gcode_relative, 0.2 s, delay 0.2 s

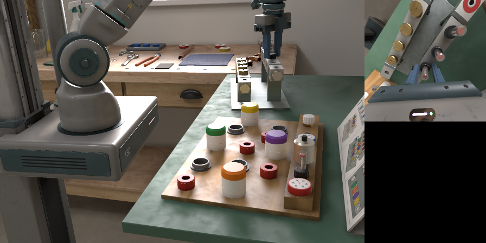R 493 416 137, 0 0 -100, 72 70 0, 33. Base. Camera 484 -825 397, -21 91 -36, 98 21 -6

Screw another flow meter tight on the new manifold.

G91 G1 X-0.2 Y-0.5 Z-0.3 A0.0 B0.0 C0.0 S20.8
